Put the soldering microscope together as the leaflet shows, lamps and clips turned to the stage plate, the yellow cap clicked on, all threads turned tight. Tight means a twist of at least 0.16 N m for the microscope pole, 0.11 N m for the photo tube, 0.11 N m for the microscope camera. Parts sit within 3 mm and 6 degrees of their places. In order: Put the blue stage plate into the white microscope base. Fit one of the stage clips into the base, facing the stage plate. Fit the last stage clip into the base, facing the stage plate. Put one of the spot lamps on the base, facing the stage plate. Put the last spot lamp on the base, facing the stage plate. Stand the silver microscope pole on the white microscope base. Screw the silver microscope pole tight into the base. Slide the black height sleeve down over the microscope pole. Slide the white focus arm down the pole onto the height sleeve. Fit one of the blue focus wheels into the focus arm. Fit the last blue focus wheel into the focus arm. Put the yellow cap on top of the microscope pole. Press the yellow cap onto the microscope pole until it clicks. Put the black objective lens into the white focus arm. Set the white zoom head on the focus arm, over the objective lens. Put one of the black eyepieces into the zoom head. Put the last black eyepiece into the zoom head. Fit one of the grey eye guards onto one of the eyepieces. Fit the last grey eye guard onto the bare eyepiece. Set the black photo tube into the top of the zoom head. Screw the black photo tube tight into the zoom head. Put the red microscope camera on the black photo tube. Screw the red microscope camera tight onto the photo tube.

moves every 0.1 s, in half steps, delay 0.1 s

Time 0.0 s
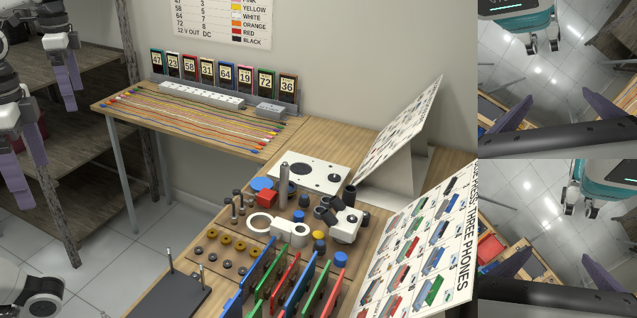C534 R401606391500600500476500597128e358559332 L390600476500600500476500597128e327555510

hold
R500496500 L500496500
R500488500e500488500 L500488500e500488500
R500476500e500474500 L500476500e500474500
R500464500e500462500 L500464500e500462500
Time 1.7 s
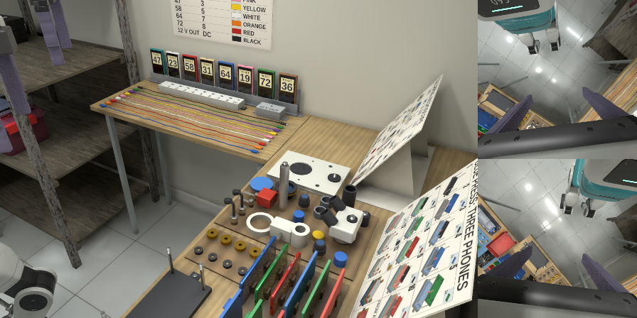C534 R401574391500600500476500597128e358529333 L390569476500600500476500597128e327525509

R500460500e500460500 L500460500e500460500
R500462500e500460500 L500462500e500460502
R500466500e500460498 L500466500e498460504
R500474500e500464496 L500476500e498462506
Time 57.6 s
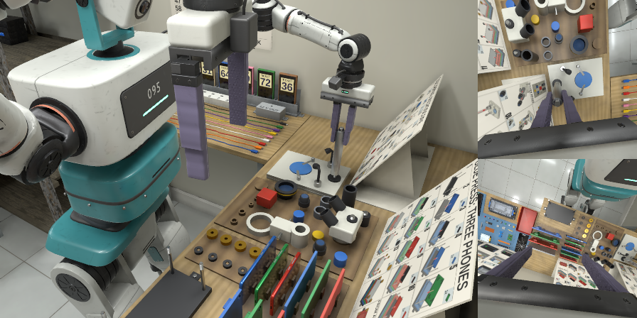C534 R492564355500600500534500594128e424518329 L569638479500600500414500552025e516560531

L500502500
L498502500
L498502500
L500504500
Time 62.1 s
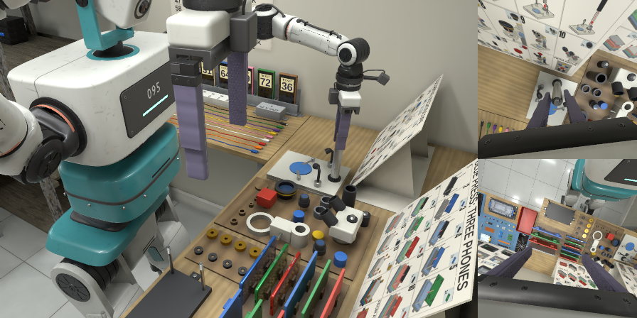C534 R491564355500600500534500594128e424518329 L569640479500600500514500401035e516566532

L500498498500390500500
L500500500500392502500
L500502500500392500500e500492498
L500500500500390500500
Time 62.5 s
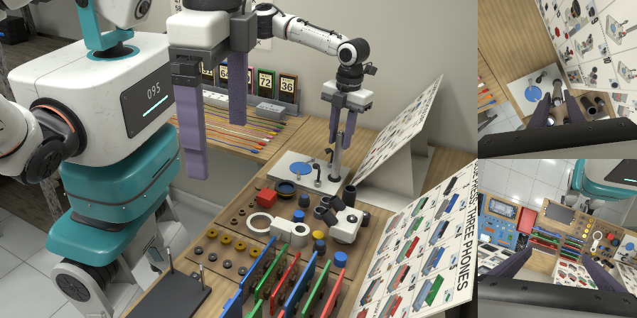C534 R491564355500600500534500594128e424518329 L569641479499600500582500442035e516566532

L500498500500390500500
L500500500500392500500e500492498
L500500500500392500500
L500500500500390500500
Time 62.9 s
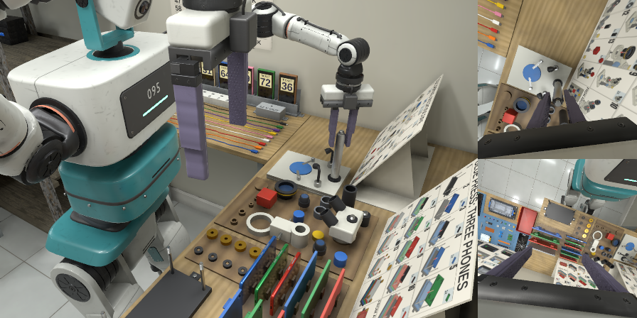C534 R491564355500600500534500594128e424518329 L569640479500600500598500520035e516564532

L500502500500390502500
L500500500500392502500e500494498
L500500500500392500500
L500500500500390500500e500492498
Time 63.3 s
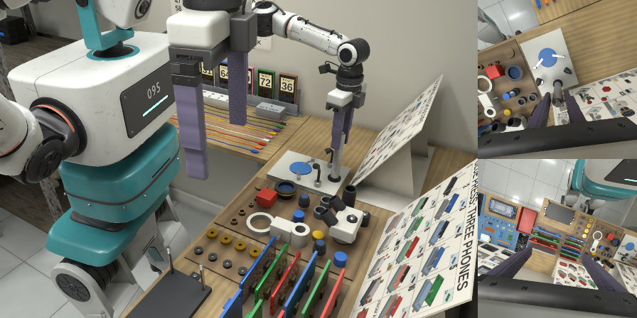C534 R491564355500600500534500594128e424518329 L569640479500600500552500585035e516564532

L500500500500390500500
L500498500500392500500e500488496
L500500500500392500500
L500500500500390500500
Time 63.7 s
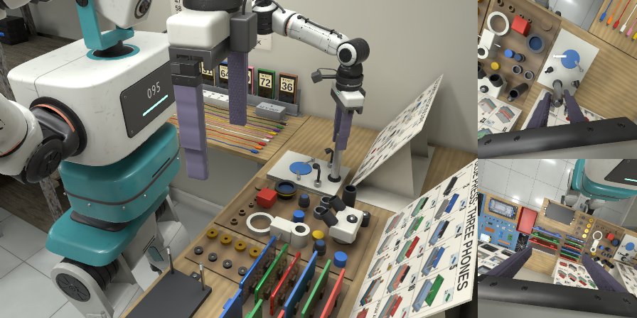C534 R491564355500600500534500594128e424518329 L569640479500600500473500596035e516562531

L500500500500390500500
L500500500500390500500e500490496
L500500500500392500500
L500498500500392500500
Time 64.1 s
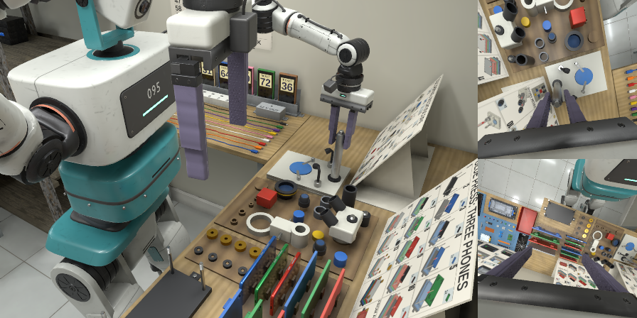C534 R491564355500600500534500594128e424518329 L569641479500600500411500546035e516560530

L500500500500390500500e498490498
L500500500500390500500
L500500500500416500500
L500500500500460500500
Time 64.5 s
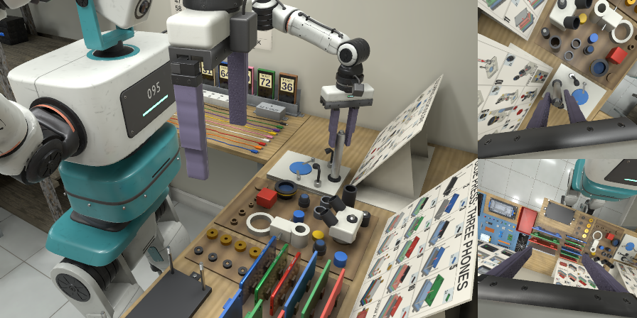C534 R491564355500600500534500594128e424518329 L569640478500600500405500469035e516559530

L500500500500490500500
hold
hold
L500500500500500500477
hold
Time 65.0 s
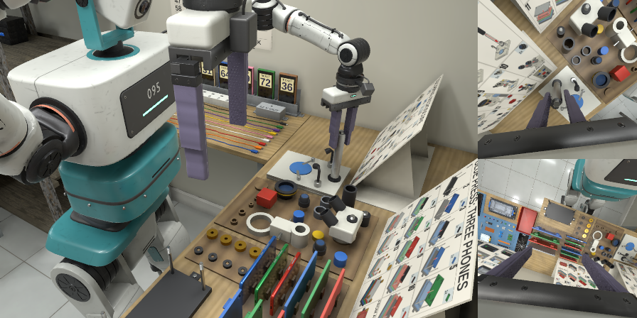C534 R491564355500600500534500594128e424518329 L569640478500600500409500459035e516559530

hold
hold
hold
hold
L498500500500524500500
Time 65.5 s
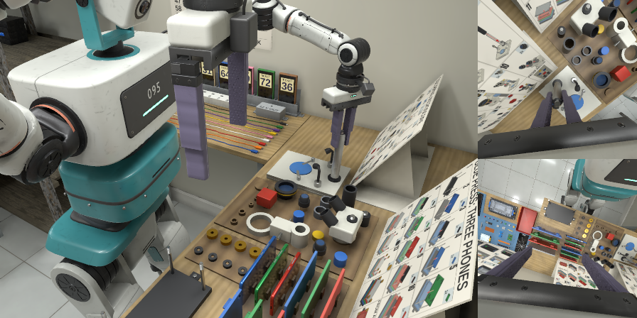C534 R492564355500600500534500594128e424518329 L569640479500600500409500459025e516559530

L498500500500568500500e500502502
L498500500500600500500
L498500500500610500500
L498500500500610500500e500506502
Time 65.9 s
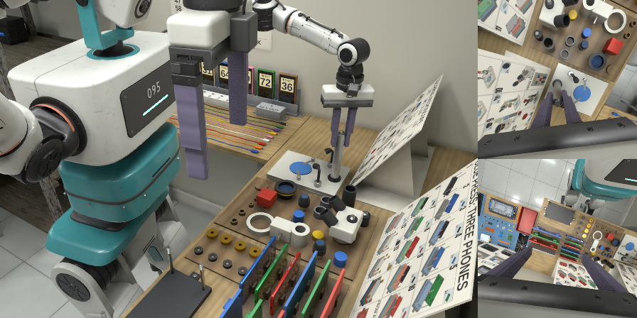C534 R492564355500600500534500594128e424518329 L569640479500600500402500522025e516561531

L498500500500608500500
L498500500500608500500
L498500500500610500500e500504502
L498500500500610500500
